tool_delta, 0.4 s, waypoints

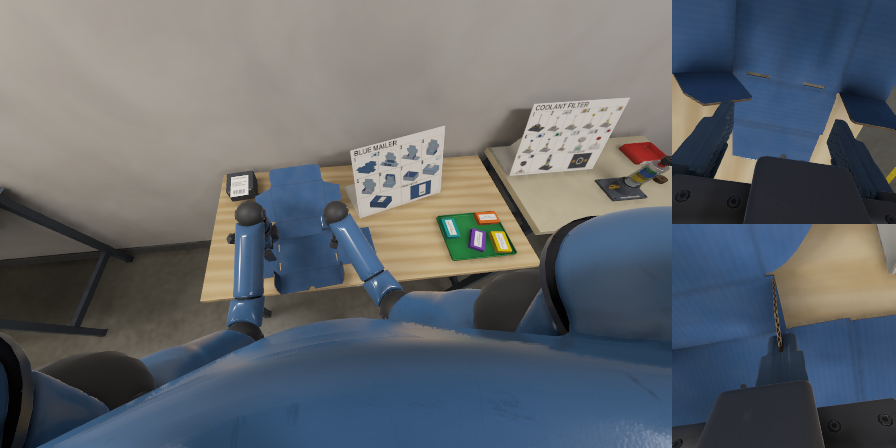R -13 785 442, -6 94 33, 98 0 18, 2. L -234 740 333, 0 100 3, 18 3 -98, 88. Base. Head -10 60. Camera 861, 0 87 50, 100 0 0

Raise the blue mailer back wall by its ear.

R479500499500533500498 L500500502497500500500 B500500500 E501500
